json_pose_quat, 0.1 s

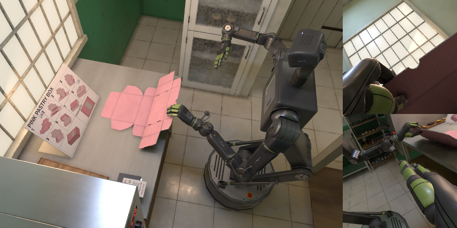R 289 -361 937, -63 52 -58, 60 80 5, 30, tips 56 104 74, 27 144 97, 4 153 102, -18 145 97, -40 124 85. L 566 83 921, 91 -13 -39, -37 14 -92, 0, tips 15 -42 124, 20 -55 125, 4 -54 125, -12 -50 121, -28 -51 108. Base. Camera 407 882 2075, 10 -55 -83, -97 -25 4
{"right": {"position": [0.289, -0.361, 0.937], "rotation": [0.429, -0.271, -0.845, -0.168], "gripper": 0.030, "thumb": [0.056, 0.104, 0.074], "index": [0.027, 0.144, 0.097], "middle": [0.004, 0.153, 0.102], "ring": [-0.018, 0.145, 0.097], "little": [-0.040, 0.124, 0.085]}, "left": {"position": [0.566, 0.083, 0.921], "rotation": [0.378, -0.519, 0.652, -0.404], "gripper": 0.000, "thumb": [0.015, -0.042, 0.124], "index": [0.020, -0.055, 0.125], "middle": [0.004, -0.054, 0.125], "ring": [-0.012, -0.050, 0.121], "little": [-0.028, -0.051, 0.108]}, "base": [0.000, 0.000, 0.000]}

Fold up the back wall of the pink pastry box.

{"right": {"gripper": 0.029, "index": [0.027, 0.143, 0.097], "little": [-0.040, 0.125, 0.084]}, "left": {"position": [0.557, 0.083, 0.901], "rotation": [0.377, -0.524, 0.645, -0.409], "thumb": [0.018, -0.063, 0.114], "index": [0.020, -0.035, 0.115], "middle": [0.004, -0.053, 0.125], "ring": [-0.012, -0.048, 0.119], "little": [-0.027, -0.050, 0.108]}}
